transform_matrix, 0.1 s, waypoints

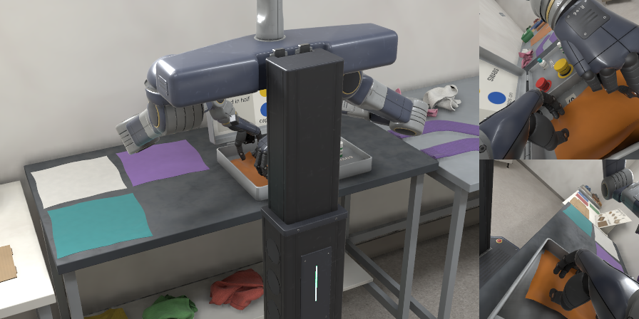R 311 -155 45, 0 1 -100, 2 100 1, 27, tips 14 26 124, 24 68 125, 6 68 125, -10 40 66, -22 39 60. L 455 -148 43, 0 1 -100, 1 100 1, 27, tips 15 -26 124, 23 -68 125, 7 -68 125, -10 -41 66, -21 -39 60. Base. Camera -1145 629 924, 81 -38 -45, -44 -90 -3
right matrix: -1.000 0.017 0.000 0.311 0.017 1.000 0.009 -0.155 0.001 0.009 -1.000 0.045; gripper: 0.027; thumb: 0.014 0.026 0.124; index: 0.024 0.068 0.125; middle: 0.006 0.068 0.125; ring: -0.010 0.040 0.066; little: -0.022 0.039 0.060
left matrix: -1.000 0.014 -0.003 0.455 0.014 1.000 0.009 -0.148 0.003 0.009 -1.000 0.043; gripper: 0.027; thumb: 0.015 -0.026 0.124; index: 0.023 -0.068 0.125; middle: 0.007 -0.068 0.125; ring: -0.010 -0.041 0.066; little: -0.021 -0.039 0.060
base: 0.000 0.000 0.000

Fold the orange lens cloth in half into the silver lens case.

right matrix: -1.000 0.005 -0.004 0.311 0.005 1.000 0.006 -0.162 0.004 0.006 -1.000 0.044; gripper: 0.028; thumb: 0.015 0.026 0.124; middle: 0.006 0.067 0.125; ring: -0.011 0.040 0.066; little: -0.021 0.040 0.059
left matrix: -1.000 0.012 -0.003 0.453 0.012 1.000 -0.003 -0.154 0.003 -0.003 -1.000 0.044; middle: 0.006 -0.067 0.125; ring: -0.010 -0.041 0.065; little: -0.022 -0.040 0.059
